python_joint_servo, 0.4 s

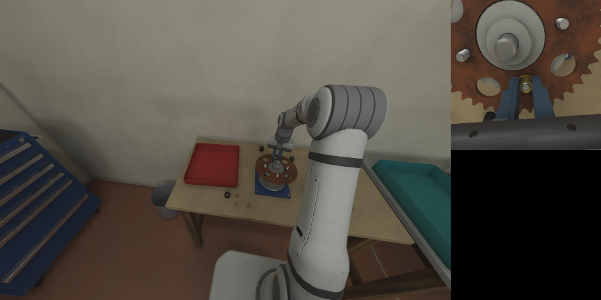R joints 0 29 99 0 52 -169, 604 2 145, 1 0 -100, 18 98 0, 14. Torso joints 465. Base. Head 10 42. Camera 6 165 703, 73 13 -67, 18 -98 0
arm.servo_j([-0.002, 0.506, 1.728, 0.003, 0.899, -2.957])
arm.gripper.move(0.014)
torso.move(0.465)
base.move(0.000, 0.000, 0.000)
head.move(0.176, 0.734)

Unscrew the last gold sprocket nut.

arm.servo_j([-0.002, 0.508, 1.727, 0.002, 0.900, -2.950])
arm.gripper.move(0.024)
head.move(0.174, 0.732)
